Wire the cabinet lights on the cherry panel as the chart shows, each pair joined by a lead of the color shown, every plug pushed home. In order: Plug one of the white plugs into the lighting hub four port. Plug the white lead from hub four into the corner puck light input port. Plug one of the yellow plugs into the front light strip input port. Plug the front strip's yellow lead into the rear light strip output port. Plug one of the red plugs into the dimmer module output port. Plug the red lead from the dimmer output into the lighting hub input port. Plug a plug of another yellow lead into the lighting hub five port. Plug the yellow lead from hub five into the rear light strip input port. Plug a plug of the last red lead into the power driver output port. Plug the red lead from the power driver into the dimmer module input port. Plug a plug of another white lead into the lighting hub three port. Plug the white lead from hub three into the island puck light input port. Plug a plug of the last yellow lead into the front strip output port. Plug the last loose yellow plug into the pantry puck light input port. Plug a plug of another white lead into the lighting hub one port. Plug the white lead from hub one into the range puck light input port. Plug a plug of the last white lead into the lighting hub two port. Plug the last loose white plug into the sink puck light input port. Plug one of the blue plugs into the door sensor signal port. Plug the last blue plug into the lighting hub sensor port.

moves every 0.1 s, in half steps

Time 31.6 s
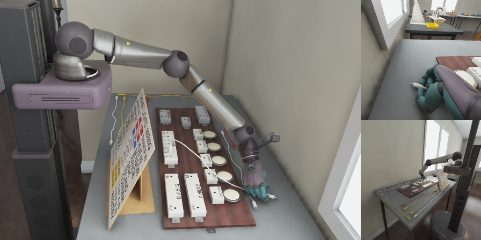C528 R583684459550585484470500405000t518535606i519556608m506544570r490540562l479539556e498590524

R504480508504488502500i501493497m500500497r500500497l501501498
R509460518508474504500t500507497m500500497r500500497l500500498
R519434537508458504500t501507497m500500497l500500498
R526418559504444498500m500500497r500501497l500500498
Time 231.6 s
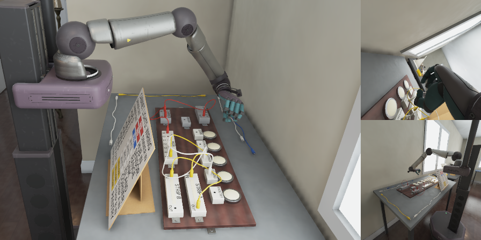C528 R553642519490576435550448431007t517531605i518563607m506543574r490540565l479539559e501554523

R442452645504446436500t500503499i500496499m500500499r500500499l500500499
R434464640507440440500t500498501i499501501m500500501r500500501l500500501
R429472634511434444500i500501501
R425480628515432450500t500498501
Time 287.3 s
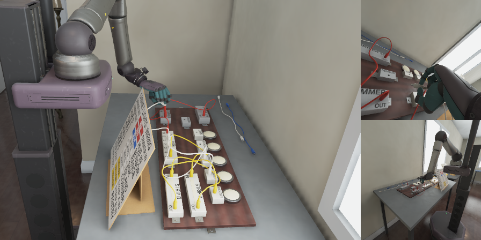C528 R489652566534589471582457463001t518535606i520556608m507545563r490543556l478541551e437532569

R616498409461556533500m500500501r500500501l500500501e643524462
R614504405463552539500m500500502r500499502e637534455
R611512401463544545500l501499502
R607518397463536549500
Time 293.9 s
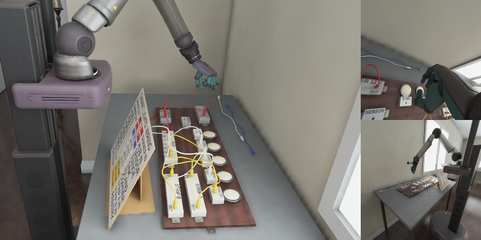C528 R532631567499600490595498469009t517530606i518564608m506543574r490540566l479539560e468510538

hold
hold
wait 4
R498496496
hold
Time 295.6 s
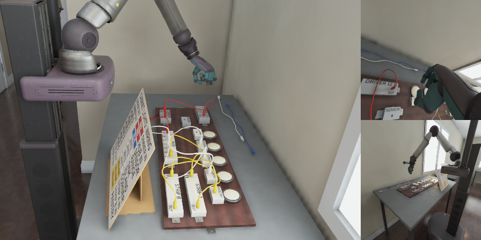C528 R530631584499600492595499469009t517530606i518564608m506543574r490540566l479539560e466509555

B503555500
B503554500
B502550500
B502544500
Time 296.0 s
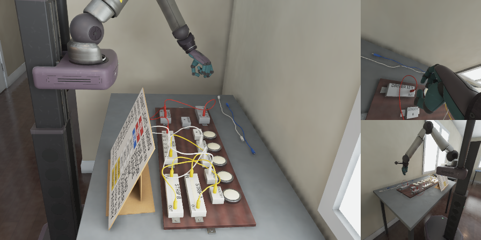C528 R529631609499600491595498469009t517530606i518564608m506543574r490540566l479539560e465509579

B502534501
B501523501
R498498494 B500510500
hold
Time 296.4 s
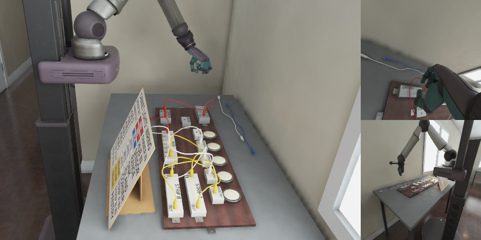C528 R528631620499600491595498469009t517530606i518564608m506543574r490540566l479539560e464509590

hold
hold
hold
hold
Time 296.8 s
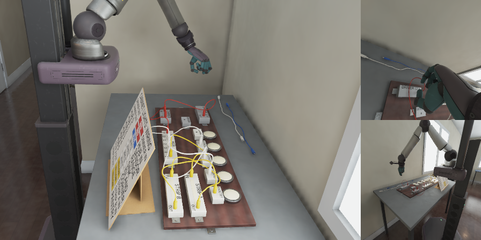C528 R528631619499600492595498469009t517530606i518564608m506543574r490540566l479539560e464509590

hold
hold
R521502527508502492500
R545512557514504484500
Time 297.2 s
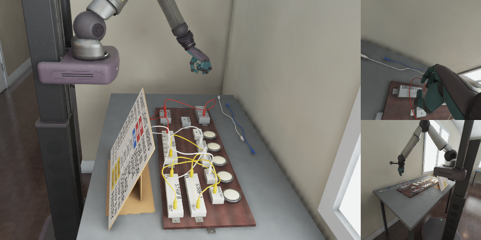C528 R529631620500600492595498469009t517530606i518564608m506543574r490540566l479539560e465510590

R560542584521508477500
R565572598523514473500
R561594604525516473500e512628590
R557604610529516473500e508642586
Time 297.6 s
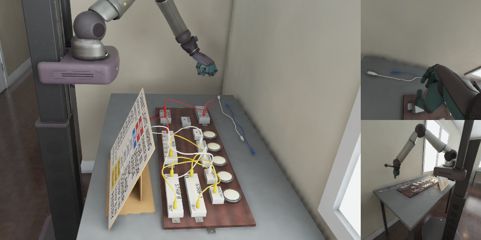C528 R540641635512599503592490462009t517530606i518564608m506543574r490540566l479539560e467524601

R553606611537510477500e506646574
R553608611545504479500
R555608605548496483500
R553610599548490485500
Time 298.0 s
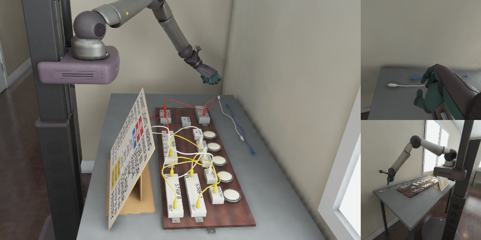C528 R550658654524594523589488456009t517530606i518564608m506543574r490540566l479539560e469547611

R546606585542488487500
R534596567536490489500
R521566541
R509534520514496494500
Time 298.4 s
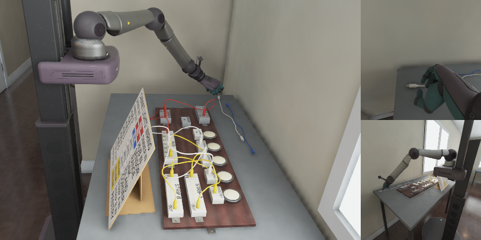C528 R556674667528586543591491459009t517530606i518564608m506543574r490540566l479539560e470569613

hold
hold
hold
hold
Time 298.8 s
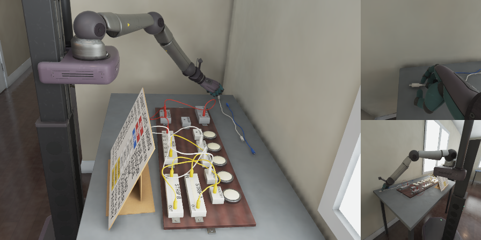C528 R557675668528584545591491460009t517530606i518564608m506543574r490540566l479539560e470572613

R510504500502486504500
R520512503502472508500e518516482
R528516503504460510500e533524473
R528520503504456512500e543530461
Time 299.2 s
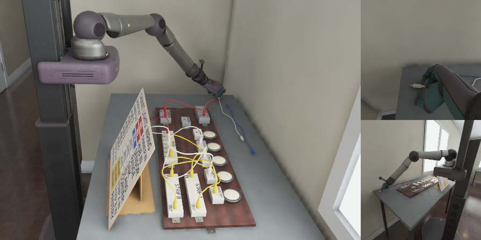C528 R559677669520585549595494471009t517530606i518564608m506543574r490540566l479539560e472574611

R526524503504458510500e555538445
R522524503502464508500e564542432
R516524500502476504500
R510522498t500505500i500495500
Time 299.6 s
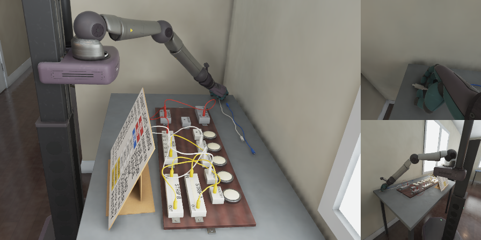C528 R563681670505585552600500491009t517530606i518564608m506543574r490540566l479539560e481580602

R502520496
R500516496i500495500
Ri501495500
Rt500501500i501495500
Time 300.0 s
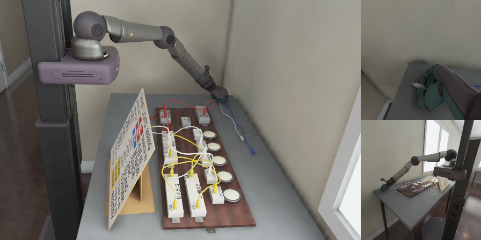C528 R564684670504585553600500493002t518535606i518559608m506543574r490540566l479539560e483584599

Rt500498499i500499499l500500499
Rt500501498i500498498m500500498r500500498l500501498
Rt500504497i500496497m500500497r500500497l501500497
Rt500506498i501494497m500500497r500500497l501500497
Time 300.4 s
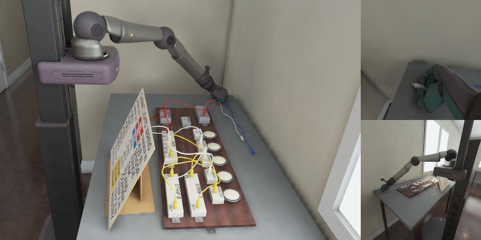C528 R564685670504585553600500493001t518534605i519557607m506543573r490540565l479539558e483585598

Rm500500497r500500497l501501497
Rt500505498m500500497r500500497l501500497
R496480496496500500500t500506498i501494498m500500497r500500497l500500498
R496458494488498500500m500500497r500500497l500500498
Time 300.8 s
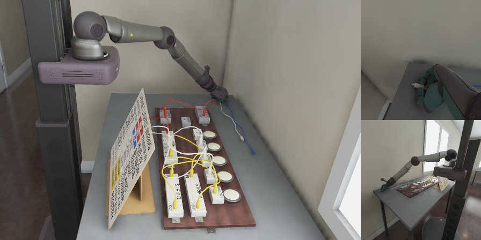C528 R564684670504585552600500493000t518535605i519556607m506543569r490540561l479539555e483584598

R498420490478498499500m500500497r500500497l500500498
R498390486468496497500t501503499i501496498m500500497l500501498
R497370478462494493500i501497498m500500497r500501498
R497360470458492491500i501496498m500501498l500501499
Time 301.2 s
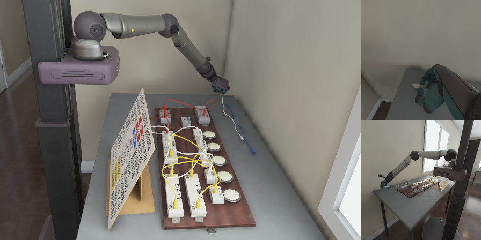C528 R564670668505592539600497494000t518535606i519556608m506544565r490540558l479540552e486568597

R497356462456492485500t500504498l500501499e488368498
R499354456456494481500t500505498i500495497m500501499r499501499e476374501
R501358448457496477500t501506498i501494497l500501499e464380505
R504360440459498473500t501507497i501493496r499501499
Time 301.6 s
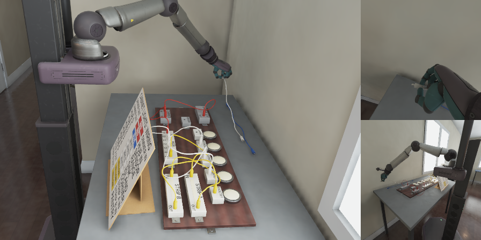C528 R565648661513598517599487500001t518535606i519556608m506545564r490541557l478541551e483547597

R506364432459498471500m500500499r500502499
R506368426459500473500
R508372420457502475500
R508376416457506477500
